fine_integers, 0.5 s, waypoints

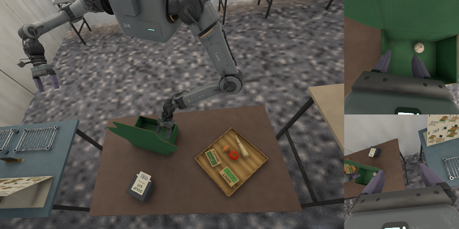R 455 -454 489, 58 40 -71, 45 -89 -13, 94. L 335 135 145, 52 -11 -85, -6 -99 10, 57. Base. Camera 656 518 1107, -41 -34 -84, -44 89 -14
45470,-45407,48922,-26076,-5484,-10161,9400,33477,13547,14452,29184,-403,8185,5671,0,0,0

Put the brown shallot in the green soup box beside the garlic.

45474,-45384,48900,-26085,-5480,-10161,9400,25937,31160,12949,29134,-858,7717,5371,-1,4,0
